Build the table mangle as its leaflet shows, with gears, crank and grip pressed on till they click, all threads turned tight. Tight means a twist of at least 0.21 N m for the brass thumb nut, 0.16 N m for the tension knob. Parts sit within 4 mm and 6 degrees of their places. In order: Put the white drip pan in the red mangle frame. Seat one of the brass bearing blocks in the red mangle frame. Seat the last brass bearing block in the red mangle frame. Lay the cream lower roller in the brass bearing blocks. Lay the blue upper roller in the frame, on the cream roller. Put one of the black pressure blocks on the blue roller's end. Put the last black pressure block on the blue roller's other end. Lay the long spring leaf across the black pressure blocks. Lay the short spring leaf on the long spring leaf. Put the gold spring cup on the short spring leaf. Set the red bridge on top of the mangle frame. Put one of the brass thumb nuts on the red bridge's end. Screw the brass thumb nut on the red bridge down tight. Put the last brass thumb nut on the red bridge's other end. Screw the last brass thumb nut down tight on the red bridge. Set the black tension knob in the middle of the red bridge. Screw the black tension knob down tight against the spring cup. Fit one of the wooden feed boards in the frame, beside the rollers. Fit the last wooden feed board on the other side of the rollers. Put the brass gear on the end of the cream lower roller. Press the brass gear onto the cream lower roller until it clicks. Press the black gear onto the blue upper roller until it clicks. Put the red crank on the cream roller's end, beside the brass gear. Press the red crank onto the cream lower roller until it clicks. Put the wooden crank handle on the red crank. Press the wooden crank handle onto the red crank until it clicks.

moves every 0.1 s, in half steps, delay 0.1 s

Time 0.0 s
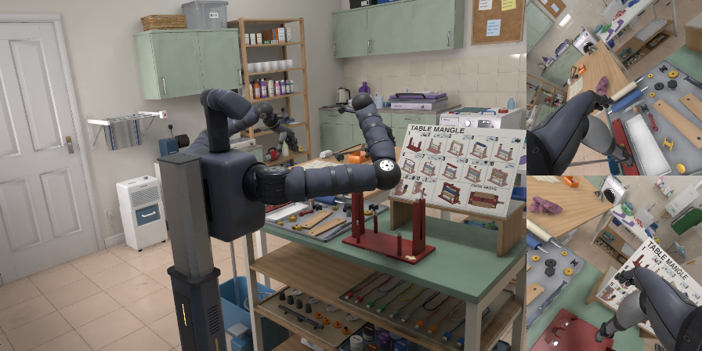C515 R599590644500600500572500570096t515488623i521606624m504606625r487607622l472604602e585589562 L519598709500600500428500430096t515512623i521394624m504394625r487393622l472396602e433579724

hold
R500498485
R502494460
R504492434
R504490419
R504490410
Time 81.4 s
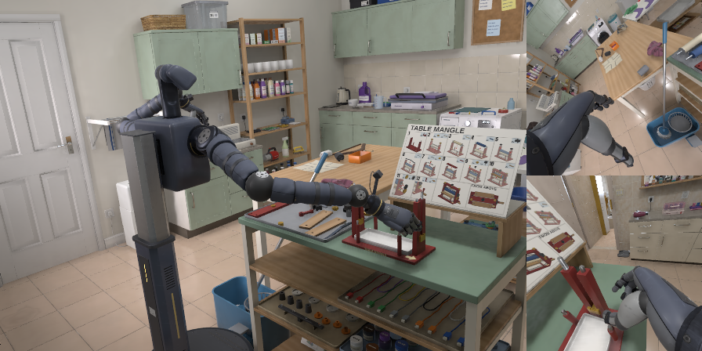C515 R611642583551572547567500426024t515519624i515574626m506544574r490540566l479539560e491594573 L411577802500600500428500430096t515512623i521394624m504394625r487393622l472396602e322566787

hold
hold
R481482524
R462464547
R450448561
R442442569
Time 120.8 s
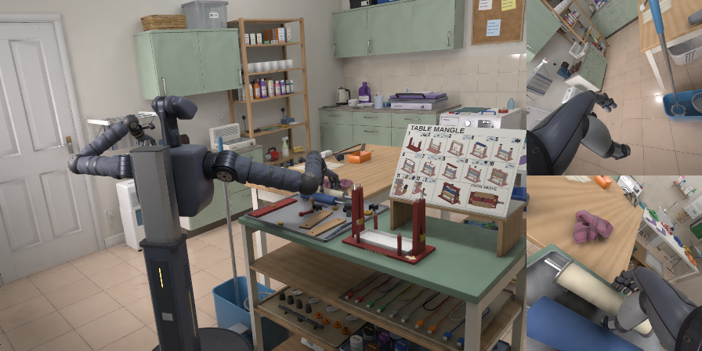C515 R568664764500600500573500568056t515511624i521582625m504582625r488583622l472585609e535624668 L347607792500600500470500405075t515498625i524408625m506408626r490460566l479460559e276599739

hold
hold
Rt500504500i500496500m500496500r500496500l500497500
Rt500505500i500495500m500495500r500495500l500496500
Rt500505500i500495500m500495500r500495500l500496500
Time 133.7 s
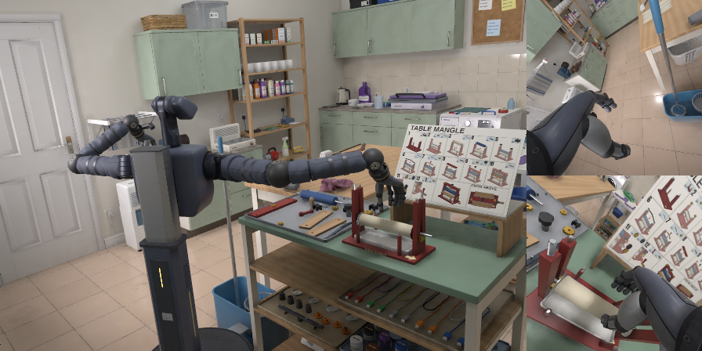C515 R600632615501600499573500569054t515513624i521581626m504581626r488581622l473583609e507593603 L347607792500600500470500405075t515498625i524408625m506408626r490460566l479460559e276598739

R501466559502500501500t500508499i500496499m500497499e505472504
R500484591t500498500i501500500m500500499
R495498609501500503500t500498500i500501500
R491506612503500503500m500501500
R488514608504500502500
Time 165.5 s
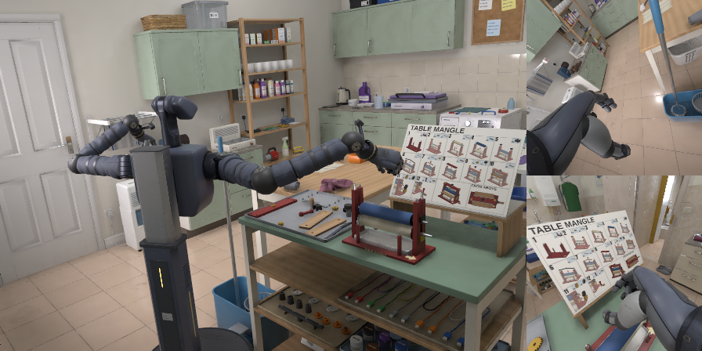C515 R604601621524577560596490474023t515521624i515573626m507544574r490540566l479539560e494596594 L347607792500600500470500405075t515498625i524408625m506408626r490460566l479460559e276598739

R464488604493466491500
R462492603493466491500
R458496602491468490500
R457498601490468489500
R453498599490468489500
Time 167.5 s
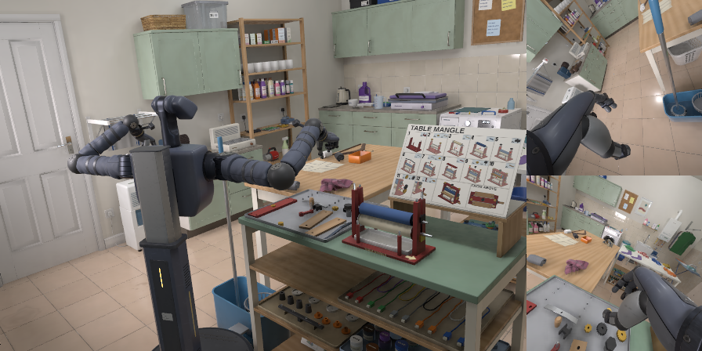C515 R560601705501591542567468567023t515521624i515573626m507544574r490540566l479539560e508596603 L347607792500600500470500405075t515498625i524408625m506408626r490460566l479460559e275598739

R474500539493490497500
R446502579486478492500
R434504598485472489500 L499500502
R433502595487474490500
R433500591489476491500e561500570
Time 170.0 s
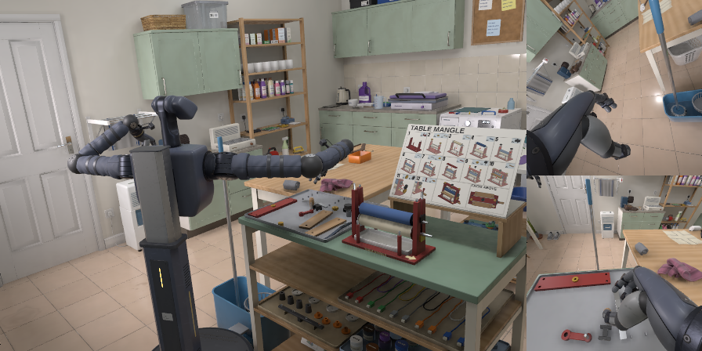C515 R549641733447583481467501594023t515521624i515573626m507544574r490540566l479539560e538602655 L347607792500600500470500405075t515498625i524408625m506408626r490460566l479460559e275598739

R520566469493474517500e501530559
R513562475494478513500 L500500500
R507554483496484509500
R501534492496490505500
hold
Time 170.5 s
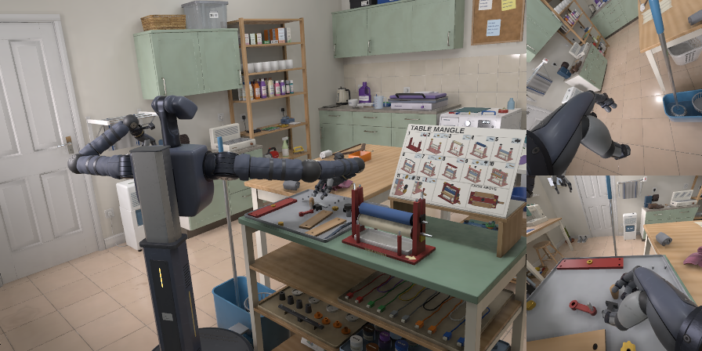C515 R553657725442574466449500586023t515521624i515573626m507544574r490540566l479539560e538611670 L347607792500600500470500405075t515498625i524408625m506408626r490460566l479460559e276598739

R500500500
hold
R500502500
R501516503
R503532503
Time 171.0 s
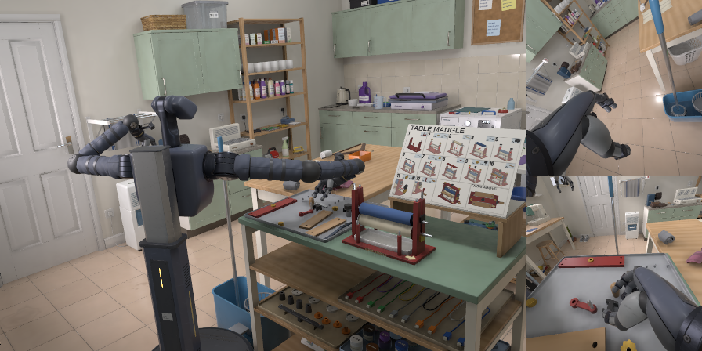C515 R553658725443574465449500586023t515521624i515573626m507544574r490540566l479539560e538612672 L347607792500600500470500405075t515498625i524408625m506408626r490460566l479460559e276598739

R501536503
R500534500
R500528500
R500520500
R500510500
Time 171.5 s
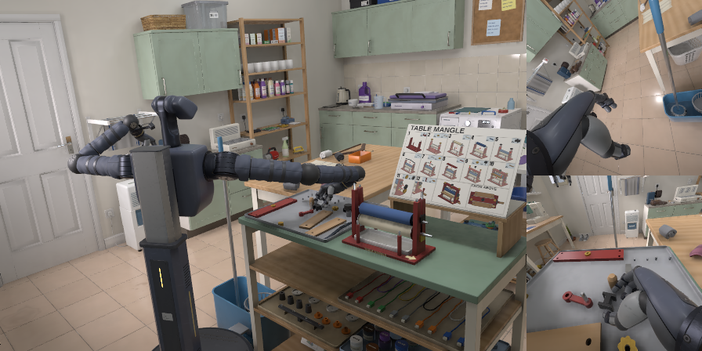C515 R553666726442574465449500586023t515521624i515573626m507544574r490540566l479539560e537615675 L347607792500600500470500405075t515498625i524408625m506408626r490460566l479460559e276598739

hold
hold
Rt500504501i500495500
hold
Rt500505500i500494500
Rt500506500i500494500
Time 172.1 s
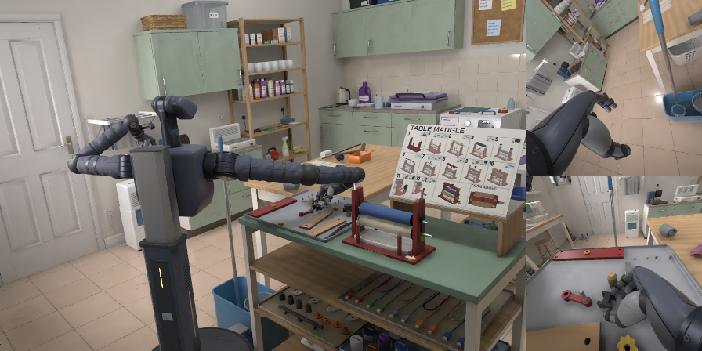C515 R553667726443574465449500586018t515524625i515569626m507544574r490540566l479539560e537616675 L347607792500600500470500405075t515498625i524408625m506408626r490460566l479460559e276598739

Rt500506500i500494500
Rt500504499i500496499
Rt500510497i501490497m500500498r500500498l500500498
Rt501517495i502483495m500500497r500500497
Rt502518495i503483495m500500497l501500497
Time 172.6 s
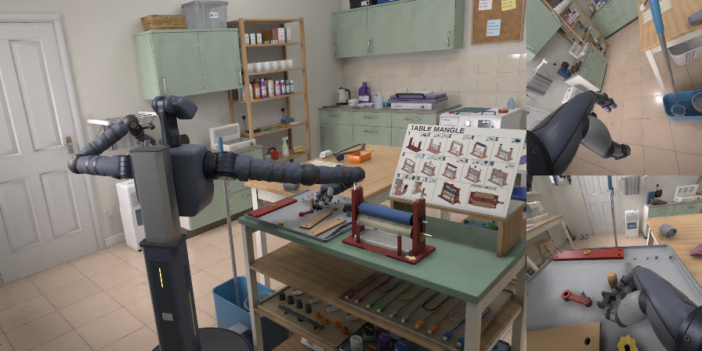C515 R553667726443574465449500586014t515526625i515566626m507544573r490540565l478539559e537616675 L347607792500600500470500405075t515498625i524408625m506408626r490460566l479460559e276598739

Rt502519495i503482494m500500497r500500497
Rm500500497r500500497l501501498
Rm500500497l500500498
Rm500500497r500500497l500500498
R500498500
R500486500m500500497r500500497l500501498
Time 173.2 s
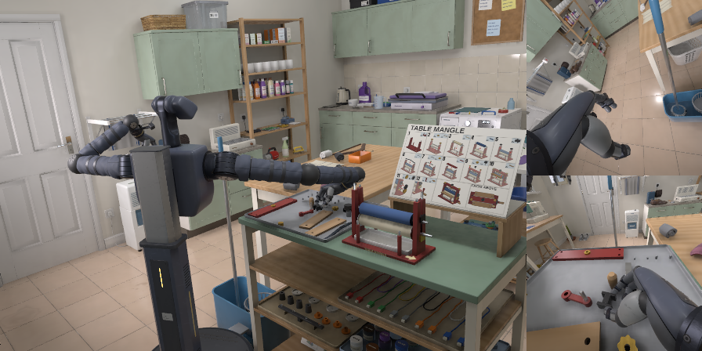C515 R553667726443574465449500586013t515526625i515566625m507544567r491540560l479540555e537616675 L347607792500600500470500405075t515498625i524408625m506408626r490460566l479460559e276598739

R500472500
R500454500m500500497r499501498l500501498
R497438501500502500500
R496430505500514500500
R493430512500524500500m500501499r500502499l500501499
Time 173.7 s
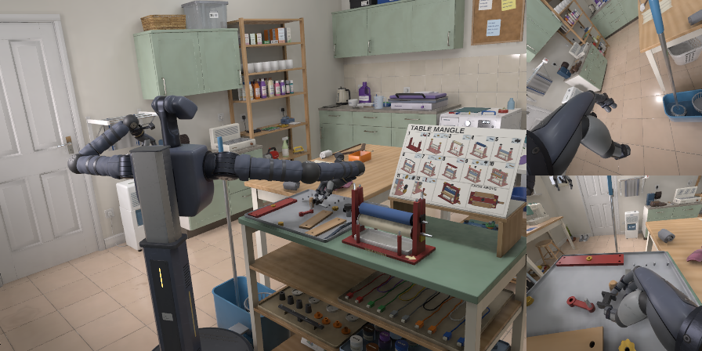C515 R553658726443574466449501586013t515526625i515566625m507544563r490541557l478541552e538612672 L347607792500600500470500405075t515498625i524408625m506408626r490460566l479460559e276598739

R486434522500530500500
R482438531500532500500
R477442538500534500500
R475444544500534500500
R471444546500534500500
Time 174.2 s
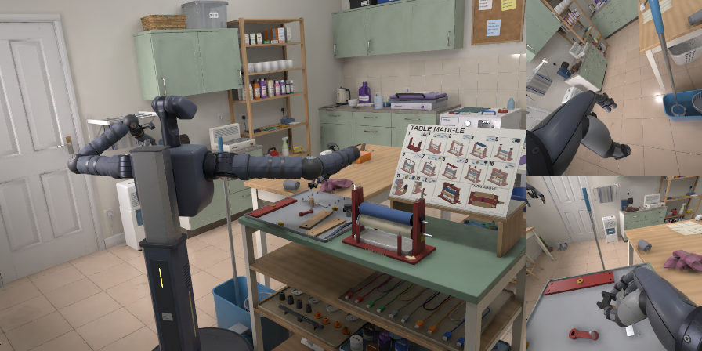C515 R549640733436575482474501596014t515526625i515566625m507545562r490542556l478542551e539605659 L347607792500600500470500405075t515498625i524408625m506408626r490460566l479460559e276598739

R472444551500534500500
R470446555500534500500
R470450555500534500500
R473454554500534500500
R477458553500534500500
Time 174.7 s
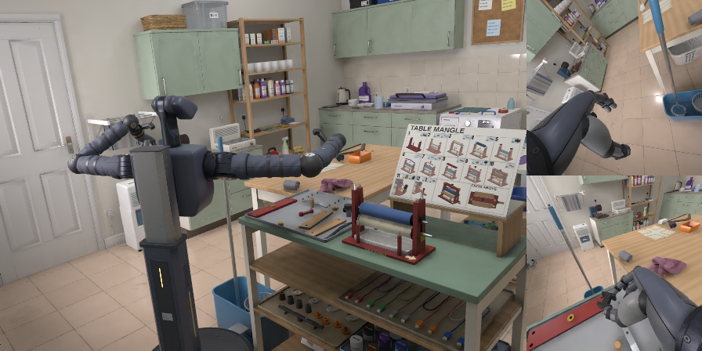C515 R541626748434575502505502600014t515526625i515566625m507545562r490542556l478542551e538600653 L347607792500600500470500405075t515498625i524408625m506408626r490460566l479460559e276598739

R480464552503534499500
R483470549504534500500
R489474545504530502500
R493478543502524501500
R495486526502514501500
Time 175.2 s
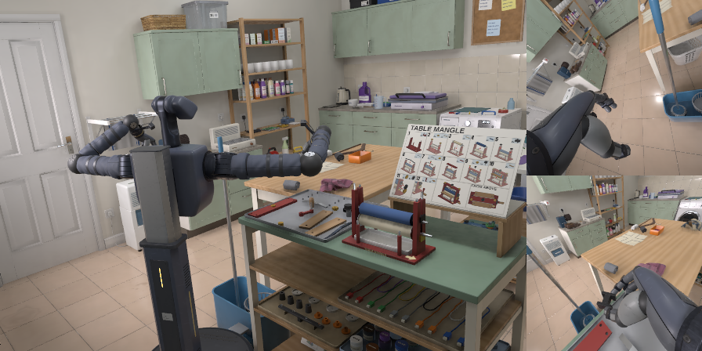C515 R536617762437574523534501594014t515526625i515566625m507545562r490542556l478542551e538600653 L347607792500600500470500405075t515498625i524408625m506408626r490460566l479460559e276598739

R499496508
hold
hold
hold
hold
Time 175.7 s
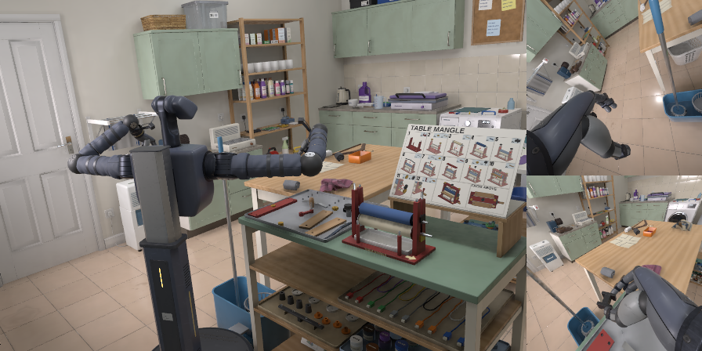C515 R535615766438574527540500592014t515526625i515566625m507545562r490542556l478542551e538600655 L347607792500600500470500405075t515498625i524408625m506408626r490460566l479460559e276598739

hold
R498502499
hold
R500500500
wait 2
R500496500e502492501 L500496500
R500486500e501480498 L500486500e499486497
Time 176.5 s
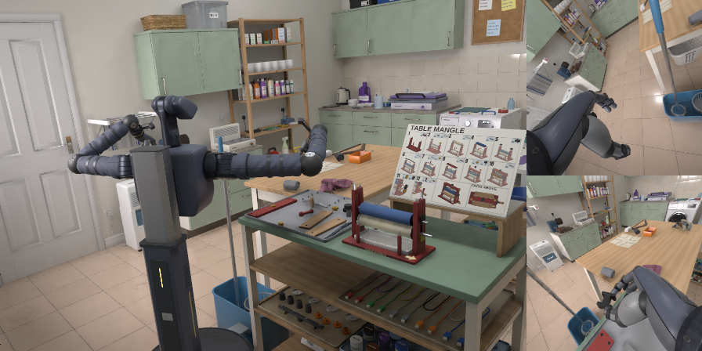C515 R535615766438574527540500592014t515526625i515566625m507545562r490542556l478542551e538600655 L347607792500600500470500405075t515498625i524408625m506408626r490460566l479460559e276598739

R500470500e501468498 L500472500e499474497
R498458499e500458500 L501460498e500460500
R498448499e500452500 L500448500e501454503
R500440500e501452503 L500440500e505454509
R500448500e501454503 L500448500e503456503
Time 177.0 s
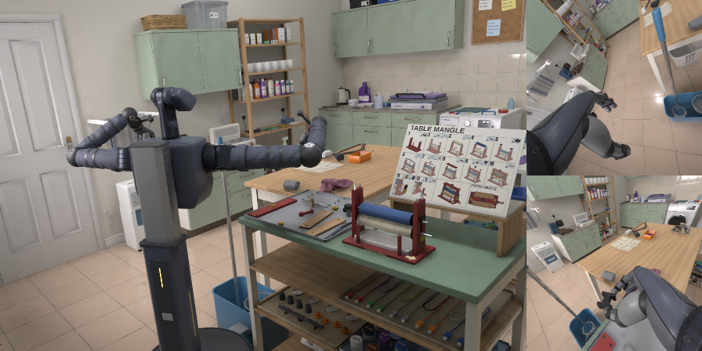C515 R535604766438574527540500592014t515526625i515566625m507545562r490542556l478542551e538591655 L347596792500600500470500405075t515498625i524408625m506408626r490460566l479460559e276590740

R500456500e500456500 L500456500e500458500
R500456500e500458500 L498458499e498458499
R500456500e500458500 L500456500e500458500
R500458500e500458500 L500458500e499458497
R500458500e500458500 L500458500e499458497
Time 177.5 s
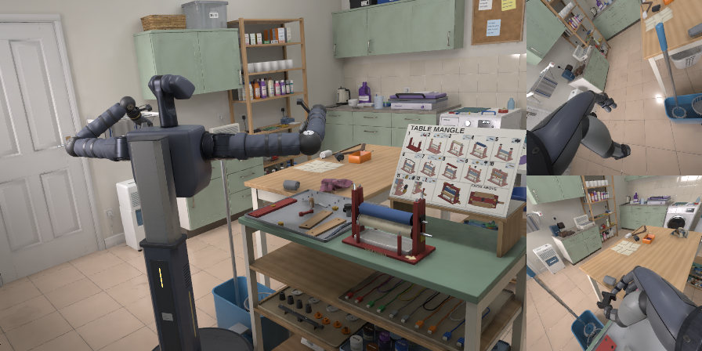C515 R535592766438574527540500592014t515526625i515566625m507545562r490542556l478542551e538579655 L347583792500600500470500405075t515498625i524408625m506408626r490460566l479460559e276578740

R500464500e499458497 L500464500e496458494
R500476500t503519495i502483495e500464496 L500476500e494462489
Le495482491
hold
L500500500
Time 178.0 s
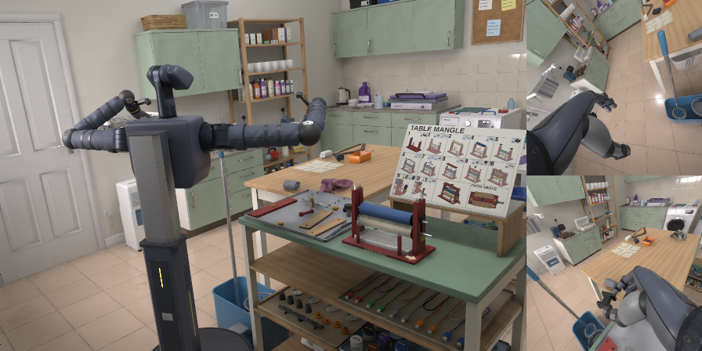C515 R535586766438574527540500592014t516527625i515566625m507545562r490542556l478542551e538570655 L347577792500600500470500405075t515498625i524408625m506408626r490460566l479460559e275568739

hold
hold
hold
B500500494
B500500485
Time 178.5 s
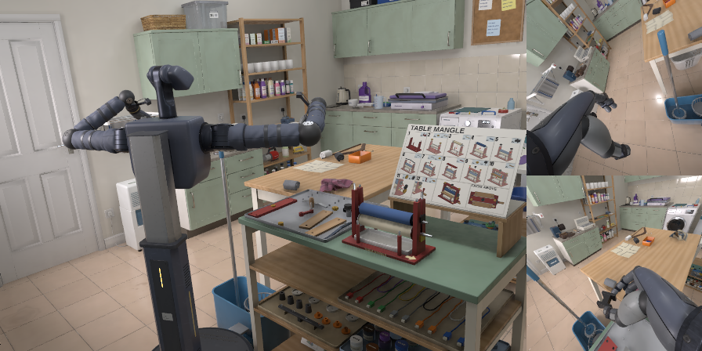C515 R535586766438574527540500592014t516527625i515566625m507545562r490542556l478542551e538570655 L347577792500600500470500405075t515498625i524408625m506408626r490460566l479460559e275568739

B500500475
R503500497 B500500466
L503498499 B500500458
R502500496 L503498499 B500500450
B500500442
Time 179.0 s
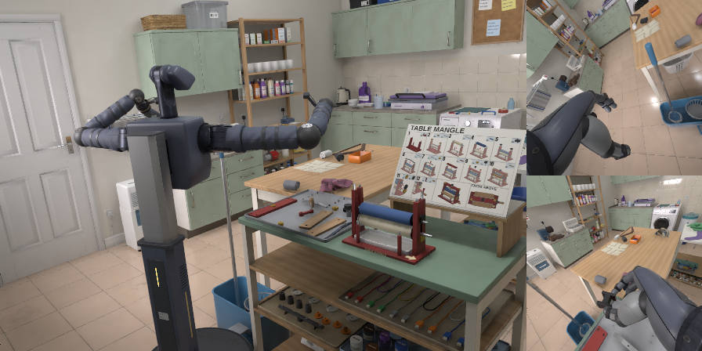C515 R546586749442574534551500586014t516527625i515566625m507545562r490542556l478542551e536570640 L362577797500600500459500409075t515498625i524408625m506408626r490460566l479460559e283569751

R501500498 L502500501 B500500436
R501500498500502500500 B500500431
Rt501518495 B500500426
L501500498 B500500422
B500500420
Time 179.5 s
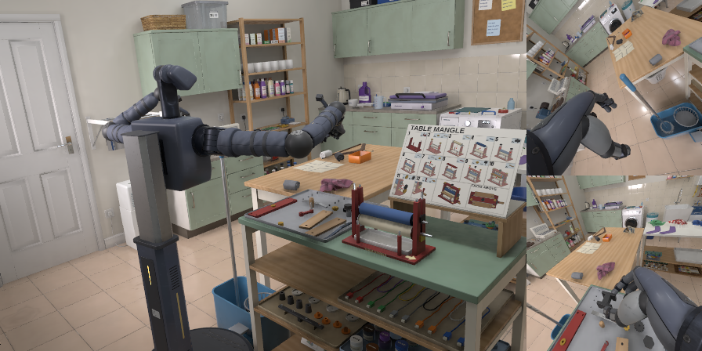C515 R561586708453574548571500570014t516527625i515566625m507545562r490542556l478542551e525570607 L396577802500600500437500423075t515498625i524408625m506408626r490460566l479460559e307569777

R499498497 B500500418
B500500418
B500500419
R500500500 B500500421
B500500423
